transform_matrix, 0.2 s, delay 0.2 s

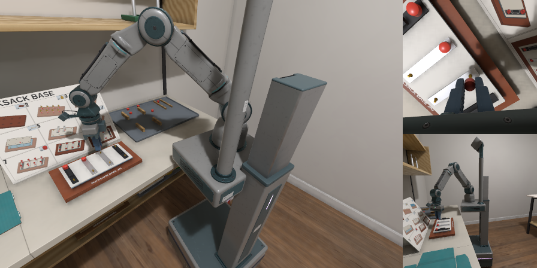R 351 467 81, 0 0 -100, 94 -35 0, 16. Base. Camera -375 513 593, 64 -53 -56, -59 -80 8
matrix: 0.346 0.938 -0.001 0.351 0.938 -0.346 0.003 0.467 0.002 -0.002 -1.000 0.081; gripper: 0.016
base: 0.000 0.000 0.000

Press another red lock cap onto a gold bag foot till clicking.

matrix: 0.346 0.938 -0.001 0.351 0.938 -0.346 0.002 0.465 0.002 -0.002 -1.000 0.054; gripper: 0.000
